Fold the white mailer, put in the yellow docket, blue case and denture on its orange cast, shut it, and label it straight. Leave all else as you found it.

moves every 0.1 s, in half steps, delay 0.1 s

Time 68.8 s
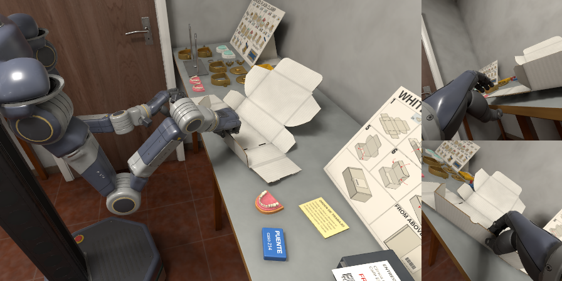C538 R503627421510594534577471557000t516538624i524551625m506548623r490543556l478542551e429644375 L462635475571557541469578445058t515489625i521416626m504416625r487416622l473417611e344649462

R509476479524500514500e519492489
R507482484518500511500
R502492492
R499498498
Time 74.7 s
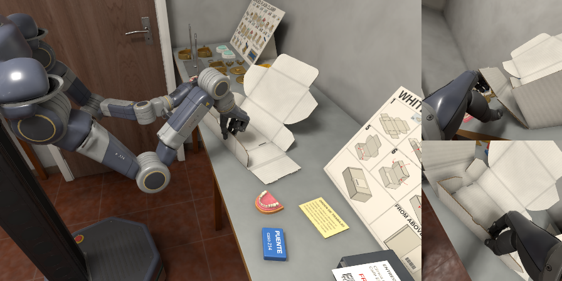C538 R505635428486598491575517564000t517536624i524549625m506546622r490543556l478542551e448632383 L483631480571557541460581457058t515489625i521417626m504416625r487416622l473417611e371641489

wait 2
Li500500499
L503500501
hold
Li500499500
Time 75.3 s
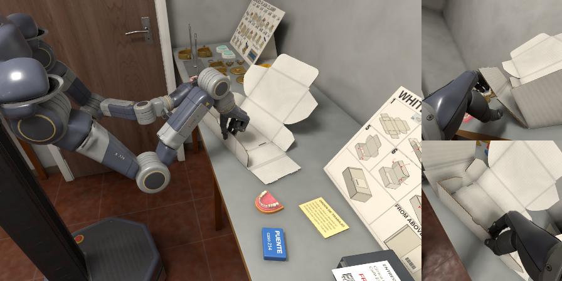C538 R505635428486599491575517564000t517536624i524549625m506546622r490543556l478542551e448632383 L483631480571557541460581457058t515489625i521417625m504416625r487416622l473417611e371641489

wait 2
L511490487507508508500m500501500r500501500
L522480474512518514500t500499500i500501501m499500500l499496498
L526476469514522517500m500501500l499498498
L524478470516522516500t500501500i500499500m500499500r500499500l499496499
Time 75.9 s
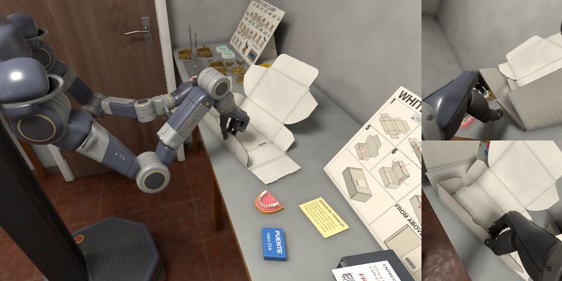C538 R505635428486599491575517564000t517536624i524549625m506546622r490543556l478542551e448632383 L486628477571559539451580466058t515489625i521417625m504417625r487417622l473416611e375639492

L520486475519522517500i500498500l499496499
L513494483520522519500t500504500i500496500m500497500r500497500l500496499
L509496488520522519500i500496500r500497500e512478532
L509498488520524519500t500503500i501495500m500497500r500497500l500498499
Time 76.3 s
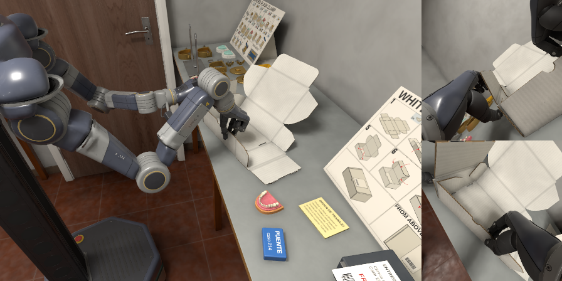C538 R505635428486599491575517564000t517536624i524549625m506546622r490543556l478542551e448632383 L490626472569563536438577484060t515491625i521415626m504415625r487415622l472412610e378636495

L509500488520524519500
L509502488520524519500t500499500i502497500m500501500r500501500l500501500
L510506490521526520500t500499500m500501500r500501500
L511508491519526521500t500498500i502501500m500502500r500502500l500502500
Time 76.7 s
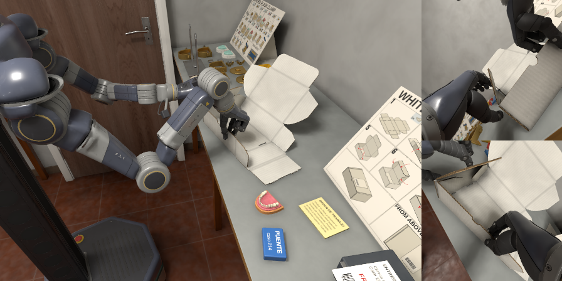C538 R505635428486599491575517564000t517536624i524549625m506546622r490543556l478542551e448632383 L492626470565567534426567510065t515493625i520413626m504413625r487413622l472411609e381628505

L511510491516526521500t500494500i501502500l500501500
L511510491515524519500t500486499i501507500m500503500
L506508494510516513500t501480498i501511500m500506500
Lt500505500i502501500m500500501
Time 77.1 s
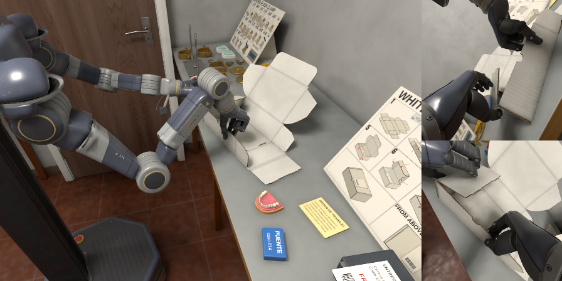C538 R505635428486599491575517564000t517536624i524549625m506546622r490543556l478542551e448632383 L494627469562572532422554531052t515483624i519416625m504416625r487415622l472413609e385619512

Lm500498500
Lt500514501
Lt500505500i503500500
Rt502530487i496487494m499491495 L501506497
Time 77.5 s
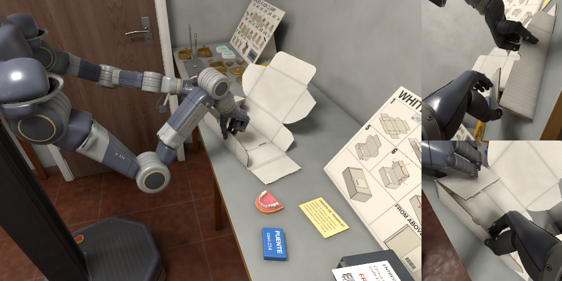C538 R505635428486599491575517564000t517536624i524549625m506546622r490543556l478542551e448632383 L494627469562572532421553532061t515491625i519415625m504415625r487415622l472413609e385619512

R497508502t500511496i498495498m500497498 Li504501500
R497502502t500499500i500501500m500501500
Rt500498500i500502500m500503500
R497502502t500498500i500503500m500504500 Li503501501
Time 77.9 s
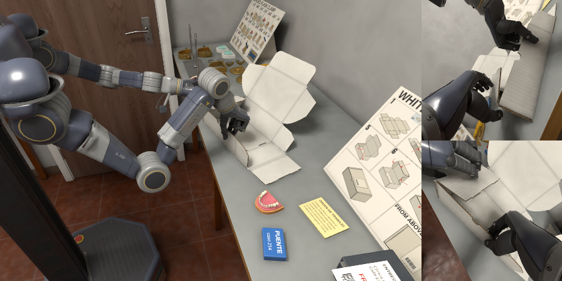C538 R505635428485598490575518564000t517533624i524550625m506547622r490543556l478542551e448632383 L495627469562572531422553532061t515491624i520415625m504415625r487415622l472413609e384619512

Rt500497500i500504500m500505501
R499492498502500499500t500497500i500509500m501508502r500499502l500499502
R498470497503500494500t499490500i500516500m501517502r500500504l500499503 Li502502500
R496444498506500490500t499498500i500507501m500509502r500499504l501497504
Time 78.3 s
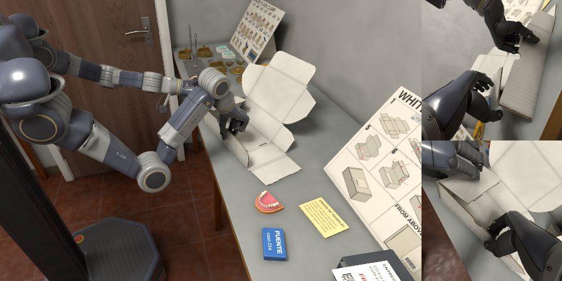C538 R505635428485598491574517565011t517530624i524558625m506555623r490542557l478541552e449632383 L495628468562572531422553532062t515491624i522414626m504415625r487415622l472413609e384619512

R497432499508500486500t499492500i500510501m500512502r500497504l501499505
R499430503508502486500t499497500i500504500m500505501r500498504 Li501503500
R511426515509504483500t499489500i499512500m500513500r500499505l500501503 Li500503500
R523422528511506482500t500498500i499503500m500503500l500500502 Li500504500
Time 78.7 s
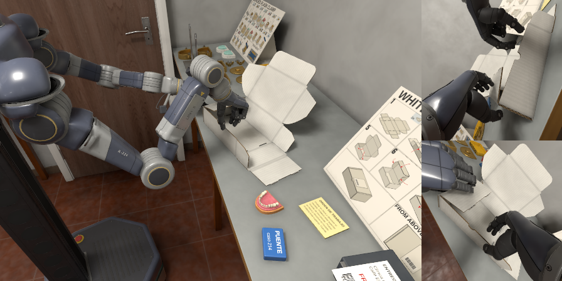C538 R505622429494600496576507565030t515523624i524568626m507568625r490540562l479539557e451629385 L495628468562572531421553532062t515491624i522414626m504415625r487415622l472413609e385619512

R535420540512508481500t500491500i500508500m500509500
R542422545514510480500t500497500i500503500m500503500
R542424550513512479500t500489500i500511500m500511500 Li500504500
R542424550513512479500t500497500i500503500m500503500
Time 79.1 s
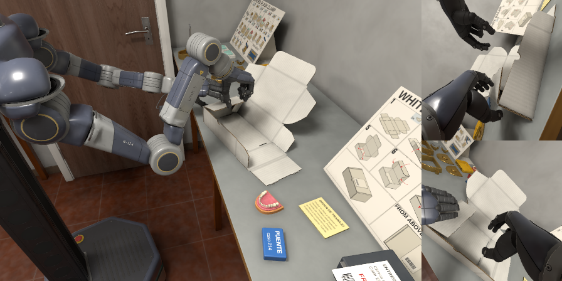C538 R514603438510599506580488559047t515514625i524577626m507577625r490540566l478539559e459618392 L495628468562572531422553532062t515491624i522414625m504415625r487415622l472413609e385619512

R542422550516512479500t500490500i500509500m500509500 Li500505500
R543422551516510479500t500496500i500503500m500504500
R546426552513510479500t500489500i500511500m500511500
R550436552513510479500t500495500i500505500m500505500
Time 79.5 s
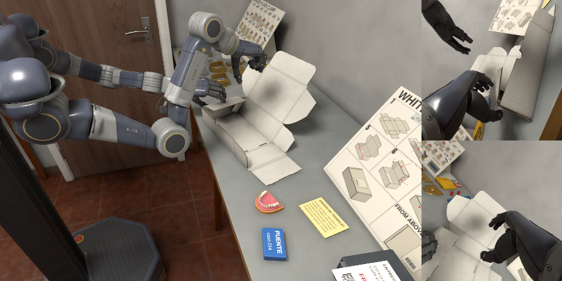C538 R524588449524596514582473551064t515506625i524585626m507586626r490540566l478539559e462610397 L495628468562572531422553532062t515491624i521414625m504415625r487415622l472413609e385619512

R563460554511510482500t500488500i500512500m500511500
R575486554508506486500t500494500 Li501505500
R582514550506504490500 Li501506500
R583536545
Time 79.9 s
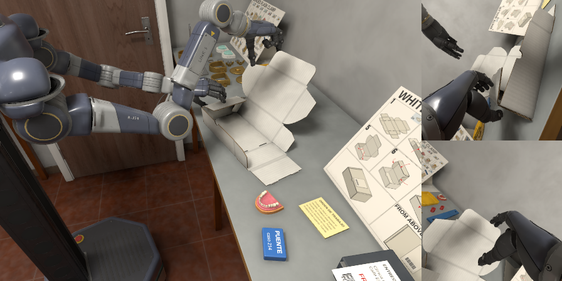C538 R538578461536591519580459543088t515494625i524598626m507597626r490540566l478539559e464601402 L495628468562572531422553532062t515491624i521414625m504415625r487415622l472413609e385619512

R584546542502500496500
R581546541 Li500506500
R566552534502500496500
R545556523
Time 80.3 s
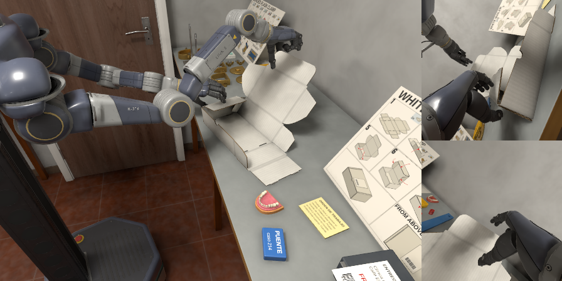C538 R558588472538590520580457542089t515495625i524599626m507599626r490540566l478539559e466590407 L495628468562572531422553532061t515491624i521415625m504415625r487415622l472413609e385619512

R518552508
R493540495
R476518486
R468494481
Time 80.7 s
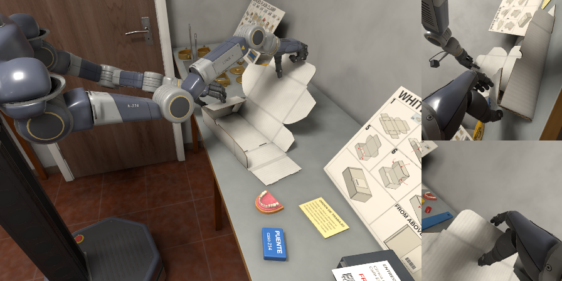C538 R561597474539590521579456542089t515495625i524599626m507599626r490540566l478539559e465595406 L495628468562572531422553533061t515491624i521415625m504415625r487415622l472413609e385619512

R463482480
R463482480499500503500
R463482480i500499500e499516487
R463482480i500497500
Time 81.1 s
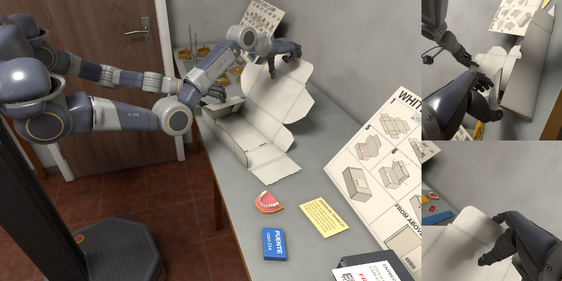C538 R554593470539590521579456541090t515495625i524602625m507599626r490540566l478539559e464601403 L495628468562572531422553532061t515491624i521416625m504415625r487415622l472413609e385619512

R464484481i500496500
R462484482i500495500 Li501505499
R461484481498500504500
R461486481i499495501
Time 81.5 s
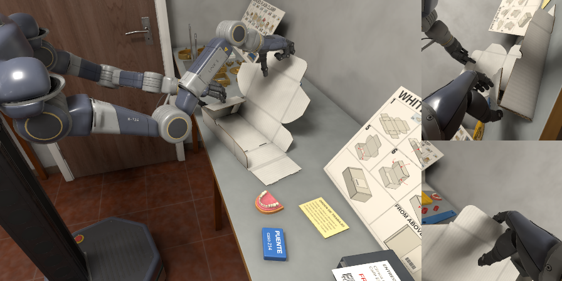C538 R547590466539590521580456541090t515495625i524601624m507599626r490540566l478539559e463605401 L495628468562572531422553532061t515491624i521416625m504415625r487415622l472413609e384619512

R461488481 Li501504500
R461488481
R461490481i500495502
R461490481i500494502 Li501503501
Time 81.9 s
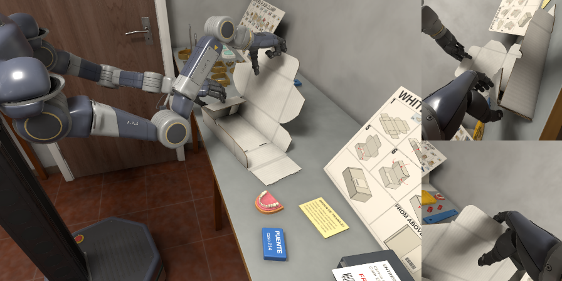C538 R538586461538590520580457542089t515495625i523601624m507599626r490540566l478539559e461609400 L495628468562572531421553532061t515491624i521417625m504415625r487415622l472413609e385619512

R461494481
R460490479
R460492479
R460494479i500500501 Li500502500
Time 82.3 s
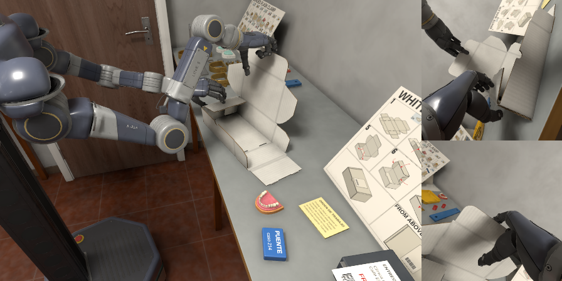C538 R530585458538590520580457542087t515495625i523596626m507599626r490540566l478539559e460611399 L495628468561572531421553532060t515491624i522417626m504415625r487415622l472413609e384619512

R460494479i501502500
R463494480i501503500 Li500501500
R477496488i500502499
hold
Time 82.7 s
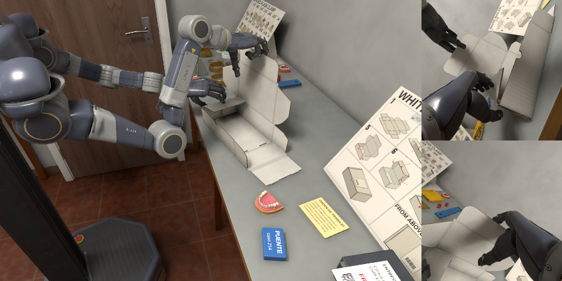C538 R522584453538590520580457542089t515495625i524599626m507599626r490540566l478539559e459615398 L495628468561573531421553532060t515491624i521417626m504415625r487415622l472413609e384619512

Li500501500
hold
R497498499 L500502500501500502500t500499500r500502500l500502500
L500504496507506508500t500495500i500503500m500501500
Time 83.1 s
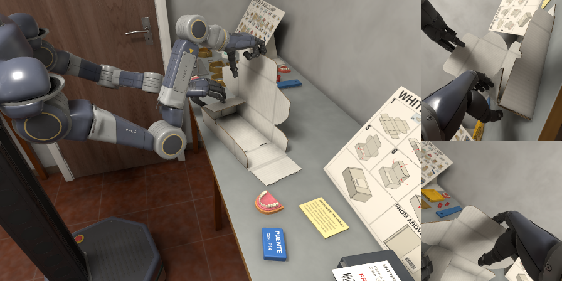C538 R521584453538591520580458542089t515495625i524599625m507599626r490540566l478539559e459615398 L495628468561573531421553532061t515491624i521416626m504415625r487415622l472413609e384619512

L502506492511514512500t500489500i500506500m500503500r500503500l500503500e520454523
L505506493512520514500t501479497i500512499m500506499
L504506500512520516500t501478496i500514498m500508499r500504500l500503500
L504506502512520516500t501482496i500515498m500509499
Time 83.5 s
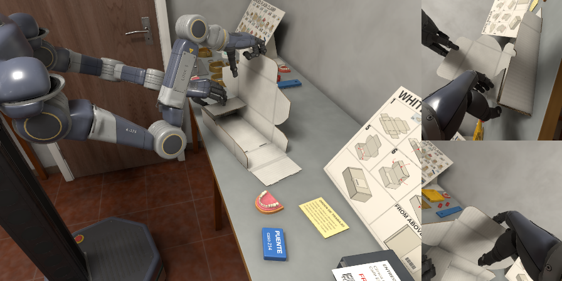C538 R521584453538591520580458542089t515495625i524599625m507599626r490540566l478539559e459615398 L495629467559575531421545543046t516480624i520419626m504419625r487418622l472416609e387611516

L504506502511522515500t500507501i501499500m500502500r500504500l500504500
L505508501511522515500t500513502i501499501m500499501r500503500
L505508501511520515500i501501501m500500501r500504500l500504500
L506506503512520514500t500504501
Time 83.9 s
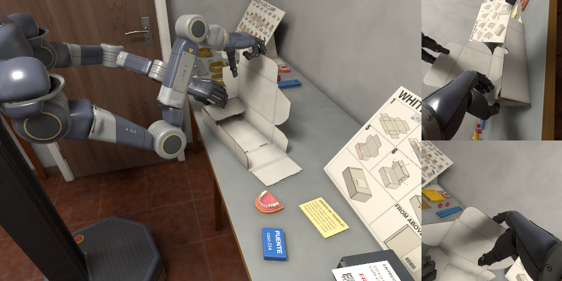C538 R521584453538591520580457542089t515495625i524599625m507599626r490540566l478539559e459615398 L497631468555579528426530560043t515481624i520422626m504424625r487422622l472421609e392594522

L505508501512522514500t500496500i501501500m500504500r500504500l500504500
L504508502511522515500t500494500i501503500m500501500r500505500l500505500
L505508504511520515500t500493499i500504499
L503510505509520516500
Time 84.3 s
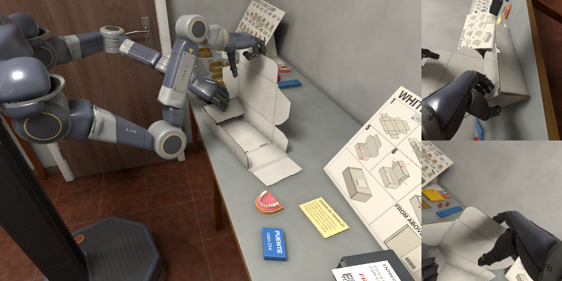C538 R521584453538591520580458542089t515495625i524599625m507599626r490540566l478539559e459615398 L498632468551582526433519572040t515480624i521423626m504427625r488427622l472425609e395582523

L501512506509520516500
L501512506509520516500
L500514504507522517500
L500520504502520520500t500497500i501504500m500503500r500503500l500503500e515528487
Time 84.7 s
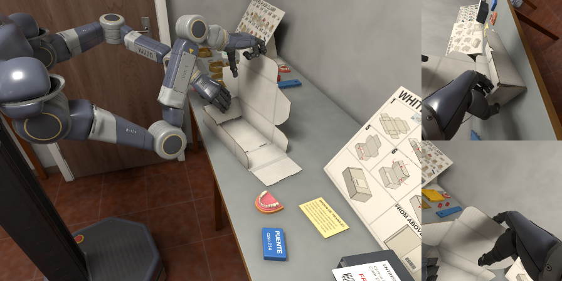C538 R521584453538591520580458542089t515495625i524599625m507599626r490540566l478539559e459615398 L499634469546585525444507582035t515475624i520426625m504426625r488429622l472427609e398573520

L501526502498514520500
L502528496493508520500t501496500i500504500
L503532494491504521500t501494499i500505500m500502500r500502500l500502500
L500522496494500513500t501491498m500503499r500502500l500502500
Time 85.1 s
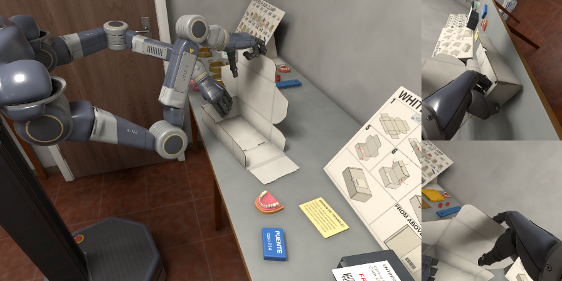C538 R521584453537591520580458542089t515495625i524599625m507599626r490540566l478539559e459615398 L499639470536592519453501588032t515476624i521428625m504429625r488432622l472430609e402579517

Lt501490498i500505499m500503499r500502500l500502500
L497500502t501491498i500506499m500503499r500502500l500502500
L495500503t501491498i500506499m500503500r500502500
Lt501491498i500507499m500503500l500502500
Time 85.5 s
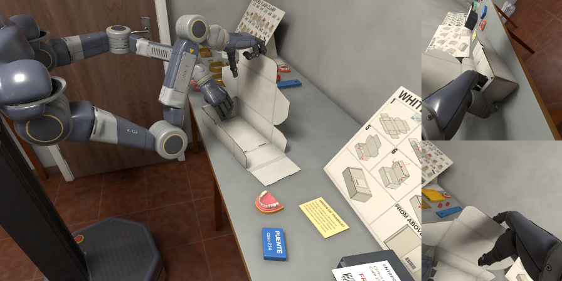C538 R521584453537591520580458542089t515495625i524599625m507599626r490540566l478539559e459615398 L499642469530594516453500588025t515471623i521431625m504432624r488434622l472432609e403582515

R500492500 L496498505t502490497i500508498m500504499r500503499
R505462501 Lt502488497i500509498m500504499l501502500
R504434500 L496498505t502487497m500504499
R473442476e518460499 Lt501486496i499510498m500504499
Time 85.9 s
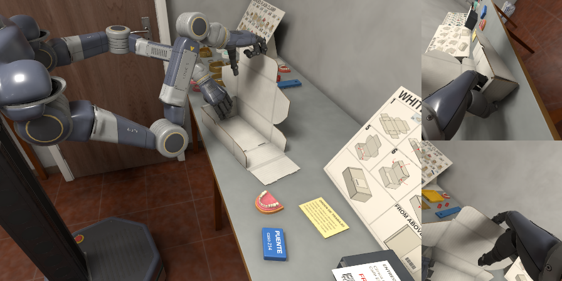C538 R522580453538591520580458542089t515495625i524599625m507599626r490540566l478539559e461612399 L499642470531594516453500588022t515470623i521432625m504433625r487435621l472434609e403582516

R438466448t500499500 L495498503t502484496i499511498m500505499l500501500
R429486428500500500500t500503501i500498501m500498500r500500499 Lt502483494i499512497m500506498
R435504422499498503500t500502500i500497500r500501500 L497498502
R458528418498496504500t500506501i500497500m499497500 Lt502481493i500513496m501507498r500502499l500502500
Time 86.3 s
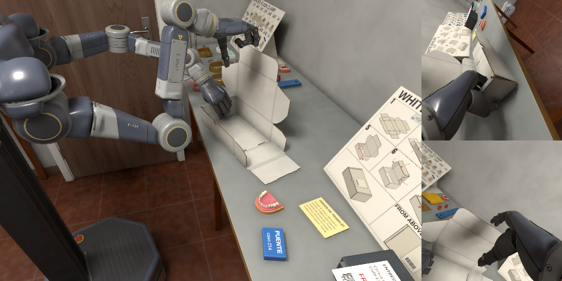C538 R511572441538590520580457542087t515496625i524598626m507598626r490540565l478539559e462610396 L498642471530594516453500588019t515468623i520433625m504434625r487436621l473436609e402582517

R479550415498494504500t501516502i500492501m499492500r500500497l501500498
R493564416498494504500t500500499i500498500m500498500r500499500l501500500 Lt502481493i500513496r500502500
R499568418498494504500t500496498i500498499m500498500r500500501 Lt502481493i499513496m500506498
R500566419498494504500t500494498r500500502 Lt502481493i499513496m500507498r501502500
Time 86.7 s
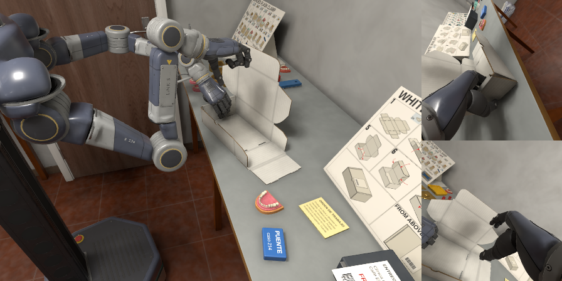C538 R507583424535591520579459546074t515503626i523592626m506593626r490540565l479539559e457623385 L498642472530594516453501588013t516464622i521436624m505437624r487438621l473438609e402582517

R501566421498494504500t500500499i500497500m500496500 Lt502481493i500513496r501503499l500501500
R503566420498494504500t500504500 L497498499i500511497m500507498l500502500
R502562427499494503500t500504500i500498500 Lt501485494i500512496r500502500
R499538454t500506501i500497500m500497500r500500499 Lt501484494i499513496m500507498l500502500
